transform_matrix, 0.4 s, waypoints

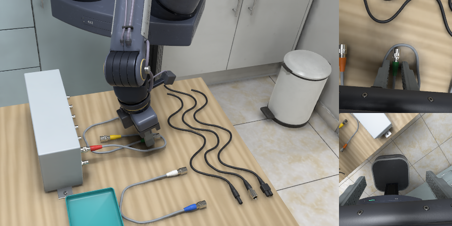R 435 -96 313, 0 0 -100, 0 -100 0, 110. L 547 209 17, -18 21 -96, 76 65 0, 21. Camera 1209 353 714, -73 -11 -67, -23 97 10
right matrix: 1.000 0.000 -0.002 0.435 0.000 -1.000 0.000 -0.096 -0.002 0.000 -1.000 0.313; gripper: 0.110
left matrix: -0.629 0.757 -0.178 0.547 0.728 0.654 0.205 0.209 0.272 -0.001 -0.962 0.017; gripper: 0.021

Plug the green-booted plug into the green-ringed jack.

right matrix: 1.000 0.000 -0.001 0.435 0.000 -1.000 0.000 -0.096 -0.001 0.000 -1.000 0.313
left matrix: -0.626 0.760 -0.173 0.547 0.732 0.650 0.205 0.209 0.268 0.002 -0.963 0.017; gripper: 0.000
